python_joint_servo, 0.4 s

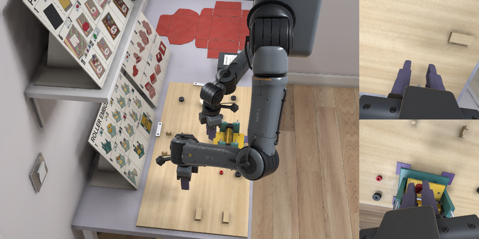R joints -7 10 -56 94 3 -82 30, 211 16 119, 0 1 -100, 40 -92 0, 13. L joints -4 34 -32 92 -54 -57 -92, 281 242 88, 0 0 -100, 0 100 0, 30. Torso joints 785. Base. Camera 108 1310 1498, 12 -70 -71, -99 -14 -3
right.servo_j([-0.127, 0.173, -0.982, 1.643, 0.059, -1.423, 0.524])
right.gripper.move(0.013)
left.servo_j([-0.068, 0.593, -0.564, 1.611, -0.938, -1.001, -1.612])
left.gripper.move(0.030)
torso.move(0.785)
base.move(0.000, 0.000, 0.000)

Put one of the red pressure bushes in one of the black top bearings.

right.servo_j([-0.262, 0.405, -1.029, 1.961, 0.264, -1.478, 0.746])
right.gripper.move(0.000)
